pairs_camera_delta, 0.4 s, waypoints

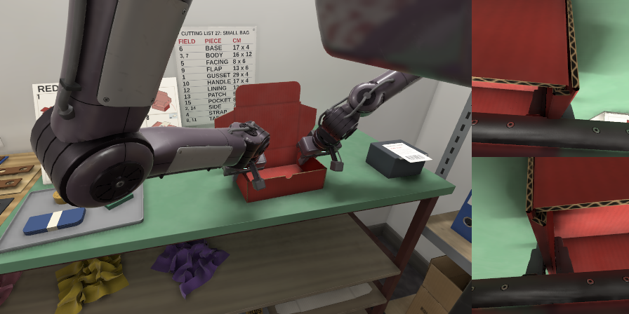R 219 11 802, -17 45 88, -96 13 -25, 11. L 5 59 754, -15 47 87, -96 14 -24, 9. Base. Camera 434, 0 -88 -48

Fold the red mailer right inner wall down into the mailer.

R: position x=+5 y=+25 z=+13 rotation rx=-0.9 ry=+0.2 rz=-0.3 grip=-3 | L: position x=-2 y=+11 z=+4 rotation rx=+1.2 ry=-0.4 rz=+0.8 grip=-2 | base forward=+0 left=+0 turn_left=+0.1
